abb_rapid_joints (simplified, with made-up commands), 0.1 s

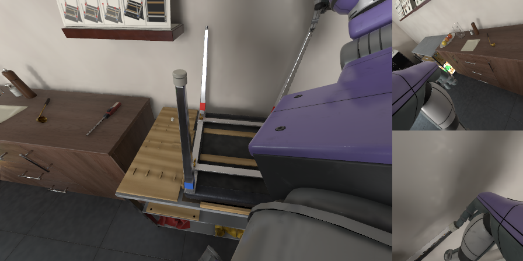R joints 82 98 -6 67 32 -105 28, 212 -775 477, -15 -15 -98, 7 -99 14, 30, tips 15 15 124, 15 78 125, 6 43 74, -10 41 66. L joints 26 125 38 76 117 -90 8, 435 408 591, 0 0 -100, -100 0 0, 96, tips 15 12 123, 21 -106 124, 4 -106 125, -13 -107 122. Torso joints 395. Base. Head -50 45. Camera 150 -62 533, 45 -54 -71, -77 -64 0
T_ROB_R: MoveAbsJ [81.8,97.6,-6.1,67.1,31.8,-104.6,27.8], v10, fine, tool0;
T_ROB_R: g_MoveTo 30.3;
T_ROB_R: Set_thumb [15.3,15.5,124.2];
T_ROB_R: Set_index [15.4,78.4,125.3];
T_ROB_R: Set_middle [6.2,43.3,74.1];
T_ROB_R: Set_ring [-10.0,40.5,65.7];
T_ROB_L: MoveAbsJ [25.7,124.8,38.4,75.9,116.9,-89.7,8.3], v10, fine, tool0;
T_ROB_L: g_MoveTo 96.0;
T_ROB_L: Set_thumb [15.0,12.0,123.1];
T_ROB_L: Set_index [21.1,-105.7,124.2];
T_ROB_L: Set_middle [4.0,-106.2,125.3];
T_ROB_L: Set_ring [-12.5,-106.9,121.5];
Set_torso [394.6];
Set_base [0.0,0.0,0.0];
Set_head [-49.9,45.1];

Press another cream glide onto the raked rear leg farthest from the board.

T_ROB_R: MoveAbsJ [87.7,98.3,-14.4,67.9,33.8,-103.8,29.3], v400, fine, tool0;
T_ROB_R: g_MoveTo 30.6;
T_ROB_R: Set_thumb [15.6,15.1,124.1];
T_ROB_R: Set_index [15.6,78.1,125.4];
T_ROB_R: Set_middle [6.1,43.3,74.2];
T_ROB_R: Set_ring [-9.9,40.5,65.8];
T_ROB_L: MoveAbsJ [25.7,125.1,38.5,75.9,117.0,-89.7,8.5], v20, fine, tool0;
Set_base [0.0,0.1,0.0];
